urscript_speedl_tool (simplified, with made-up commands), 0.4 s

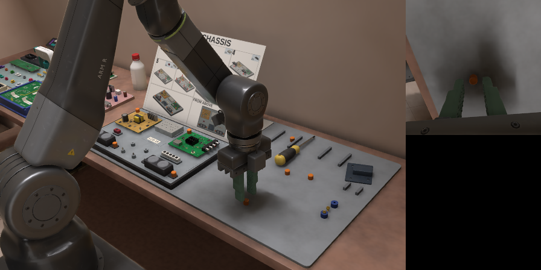R 49 611 798, 0 100 0, 77 0 64, 25. Base. Camera 1355, -4 50 86, 100 7 0

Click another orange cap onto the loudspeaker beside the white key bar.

speedl(in_tool([0.001, -0.001, 0.039, -0.01, -0.01, 0.00]), a=5)
rq_move(255)
set_base([0.000, 0.000, 0.000])
